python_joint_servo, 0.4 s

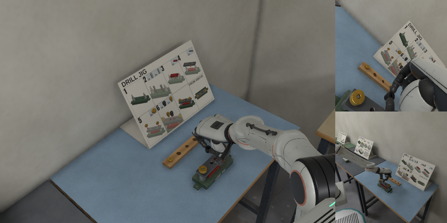R joints 20 4 124 -106 -22 87, 622 -120 99, 21 -14 -97, 95 28 17, 5, tips 24 47 154, 25 84 156, 9 63 89, -15 61 79, -31 60 72. Torso joints 472. Base. Camera -98 388 1082, 67 -32 -67, -47 -88 -4
arm.servo_j([0.351, 0.065, 2.161, -1.854, -0.388, 1.514])
arm.gripper.move(0.005)
arm.move_thumb(0.024, 0.047, 0.154)
arm.move_index(0.025, 0.084, 0.156)
arm.move_middle(0.009, 0.063, 0.089)
arm.move_ring(-0.015, 0.061, 0.079)
arm.move_little(-0.031, 0.060, 0.072)
torso.move(0.472)
base.move(0.000, 0.000, 0.000)

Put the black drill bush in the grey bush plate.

arm.servo_j([0.447, 0.142, 2.043, -2.068, -0.710, 1.644])
arm.gripper.move(0.000)
arm.move_thumb(0.026, 0.056, 0.151)
arm.move_index(0.027, 0.076, 0.152)
arm.move_middle(0.009, 0.064, 0.089)
arm.move_ring(-0.015, 0.062, 0.079)
